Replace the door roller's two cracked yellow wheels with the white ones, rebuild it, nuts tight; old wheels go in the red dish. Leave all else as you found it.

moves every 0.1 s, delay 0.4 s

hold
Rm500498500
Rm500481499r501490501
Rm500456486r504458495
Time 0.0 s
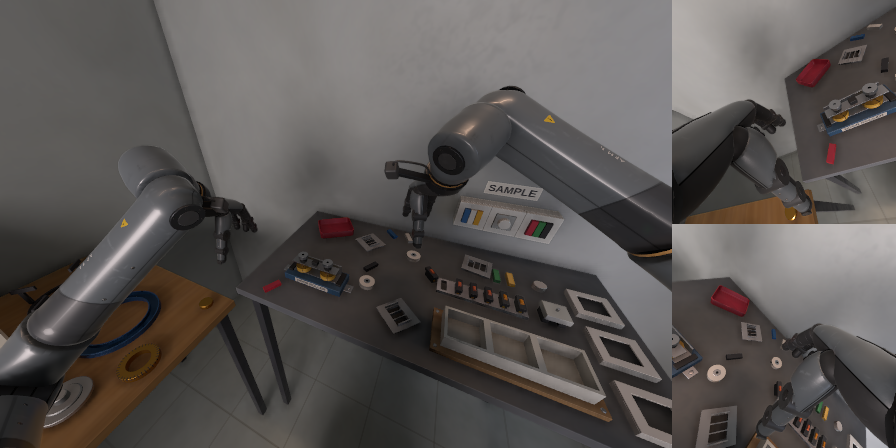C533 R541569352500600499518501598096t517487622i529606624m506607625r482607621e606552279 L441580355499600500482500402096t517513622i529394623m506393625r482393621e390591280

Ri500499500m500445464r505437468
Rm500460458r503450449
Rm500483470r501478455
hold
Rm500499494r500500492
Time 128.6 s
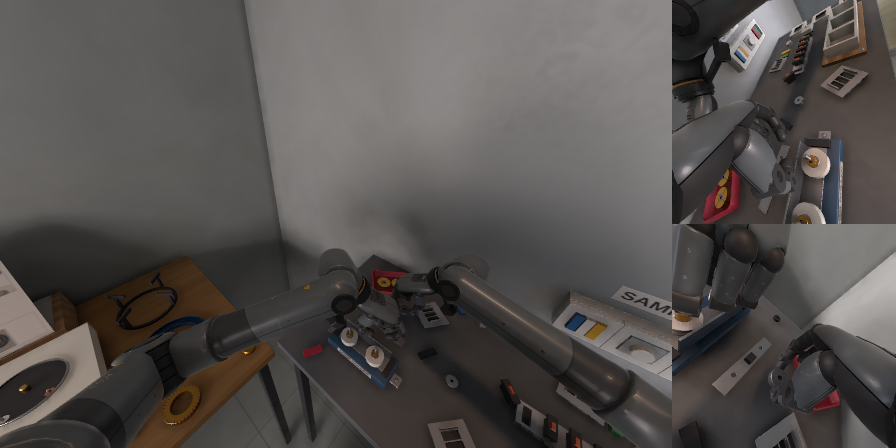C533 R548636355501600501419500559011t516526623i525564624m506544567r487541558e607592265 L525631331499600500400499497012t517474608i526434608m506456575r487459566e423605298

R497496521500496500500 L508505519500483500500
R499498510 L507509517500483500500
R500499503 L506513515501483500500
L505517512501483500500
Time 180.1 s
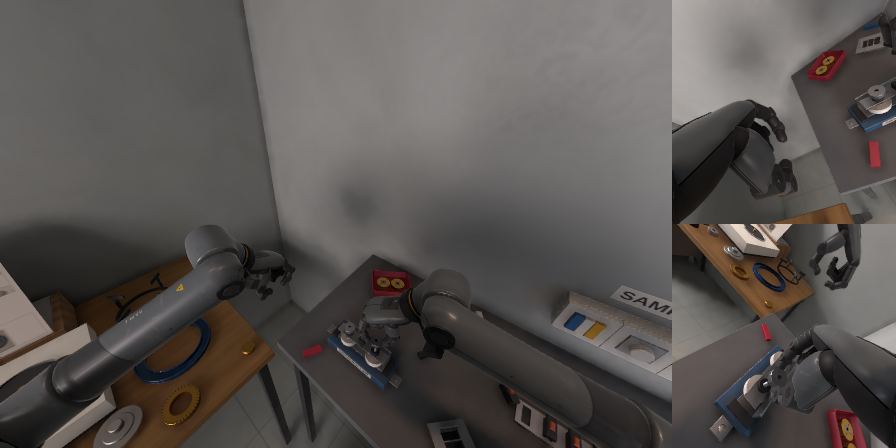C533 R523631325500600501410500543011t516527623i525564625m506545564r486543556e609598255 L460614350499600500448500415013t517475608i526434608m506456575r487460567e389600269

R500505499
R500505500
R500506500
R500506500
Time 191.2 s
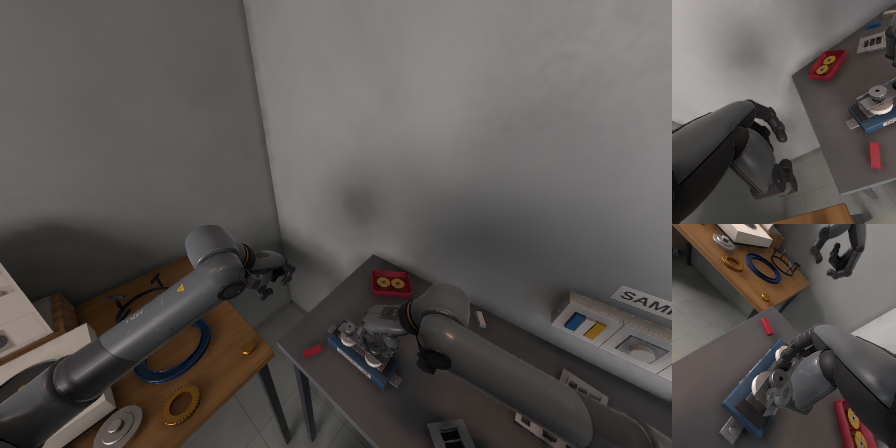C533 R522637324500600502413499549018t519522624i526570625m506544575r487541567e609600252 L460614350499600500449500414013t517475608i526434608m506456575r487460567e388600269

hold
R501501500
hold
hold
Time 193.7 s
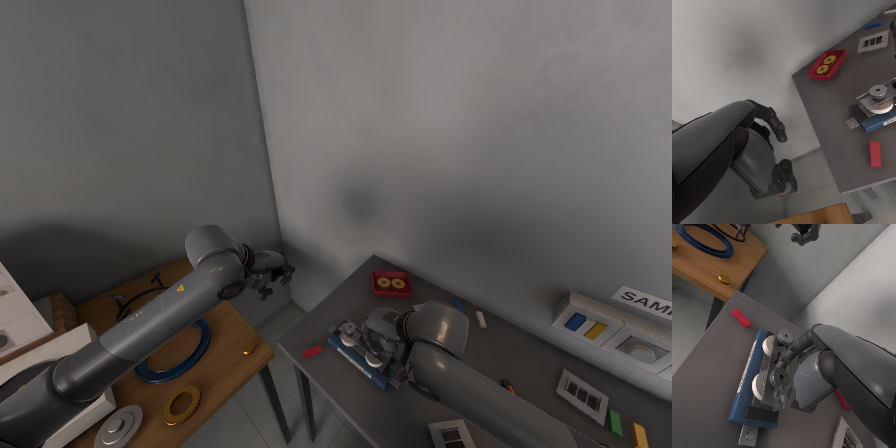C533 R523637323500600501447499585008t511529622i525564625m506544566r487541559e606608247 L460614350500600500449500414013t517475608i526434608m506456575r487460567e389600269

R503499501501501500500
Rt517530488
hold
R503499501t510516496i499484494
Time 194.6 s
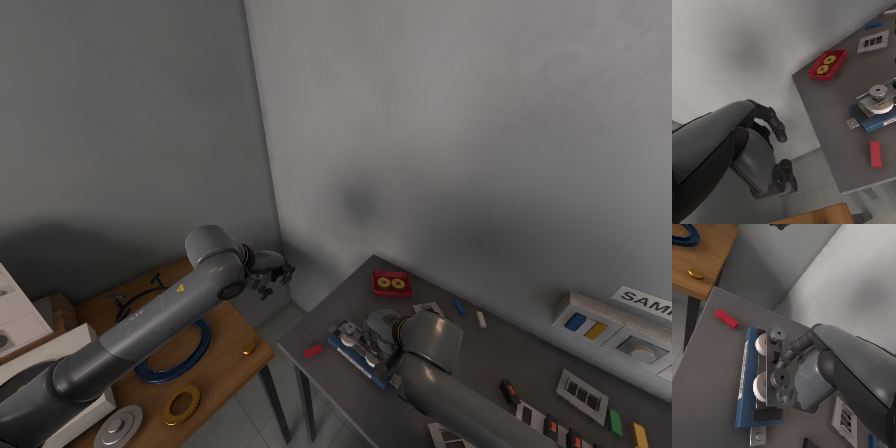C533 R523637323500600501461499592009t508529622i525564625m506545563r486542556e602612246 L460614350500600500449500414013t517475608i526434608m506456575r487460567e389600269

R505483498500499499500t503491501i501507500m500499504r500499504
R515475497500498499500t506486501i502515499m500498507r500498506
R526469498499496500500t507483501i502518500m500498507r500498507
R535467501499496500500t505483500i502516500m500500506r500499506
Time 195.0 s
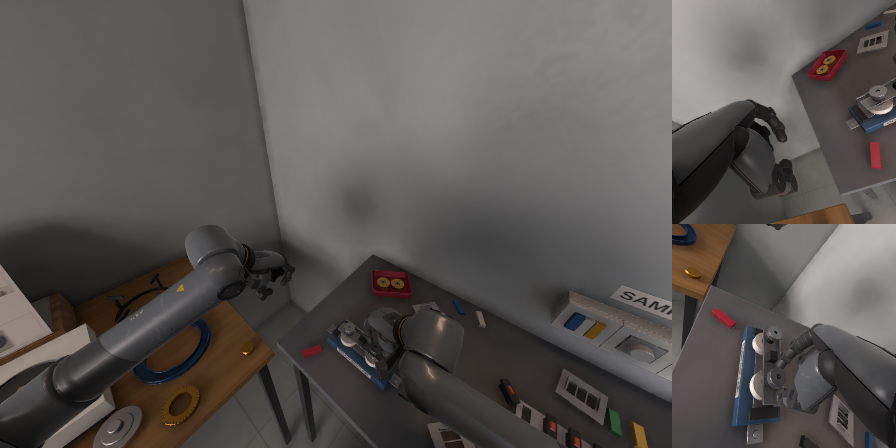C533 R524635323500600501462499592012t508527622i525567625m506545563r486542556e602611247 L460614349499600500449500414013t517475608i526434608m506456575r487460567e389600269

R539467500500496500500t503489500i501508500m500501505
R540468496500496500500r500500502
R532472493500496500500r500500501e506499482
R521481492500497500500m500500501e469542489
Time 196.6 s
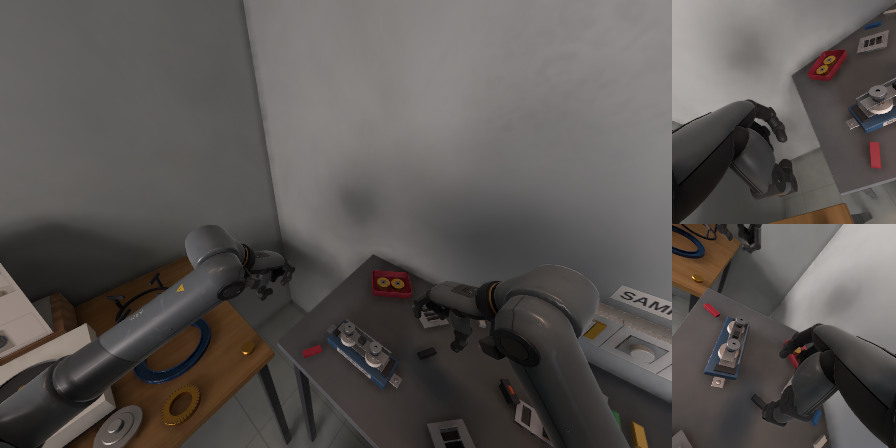C533 R551609318501600501453499588046t516503623i527589625m506544575r487540566e590623239 L460614349500600500449500414013t517475608i526434608m506456575r487460567e389600269

hold
hold
hold
hold
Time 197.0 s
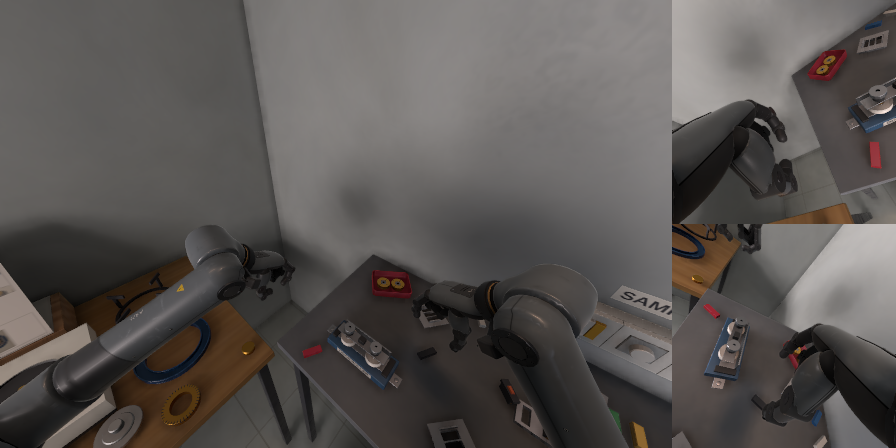C533 R550609318501600501453499588046t516503623i527589625m506544575r487540566e590623239 L460614350499600500449500414013t517475608i526434608m506456575r487460567e389600269

hold
hold
hold
hold
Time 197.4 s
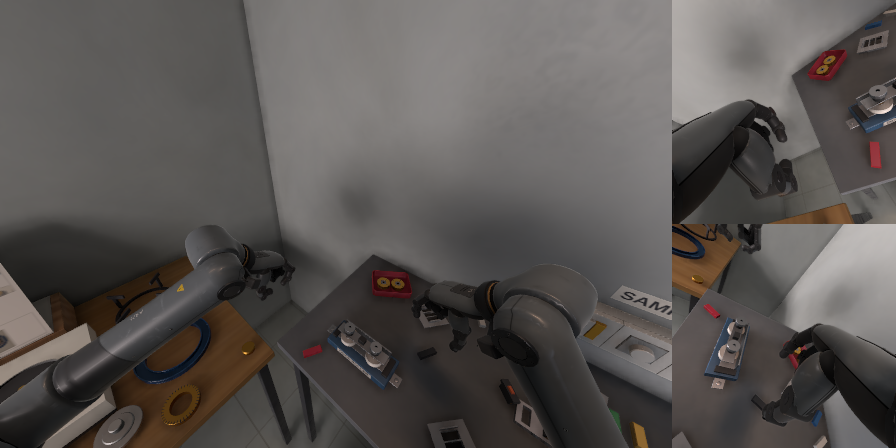C533 R550609318501600501453499588046t516503623i527589625m506544575r487540566e590623239 L460614350500600500449500414013t517475608i526434608m506456575r487460567e389600269

hold
hold
hold
hold
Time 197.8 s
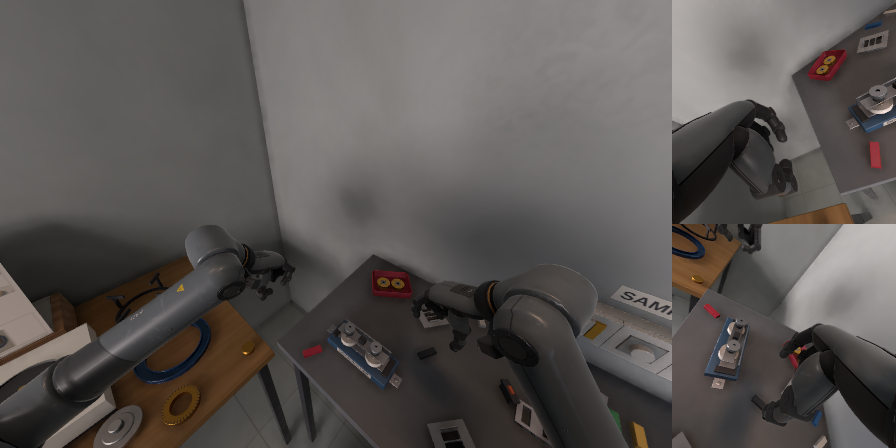C533 R550609318501600501453499588046t516503623i527589625m506544575r487540566e590623239 L460614350500600500449500414013t517475608i526434608m506456575r487460567e389600269

done
